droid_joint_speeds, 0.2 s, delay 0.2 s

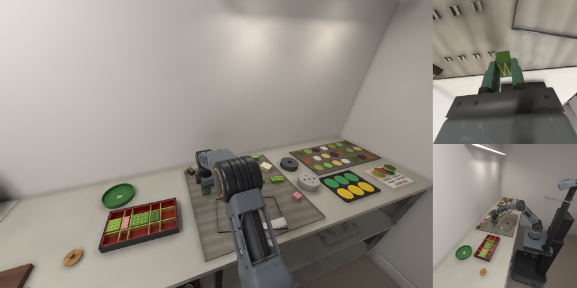R joints -1 39 83 0 57 -92, 591 6 86, 1 0 -100, -100 -5 -1, 24. Torso joints 490. Base. Head -18 31. Camera 25 138 691, 81 -27 -51, -31 -95 0

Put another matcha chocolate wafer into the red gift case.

[-0.51, -0.06, 0.10, -0.01, -0.04, -0.53, 0.77, 0.000, 0.000, 0.000, 0.00, 0.00, 0.00]
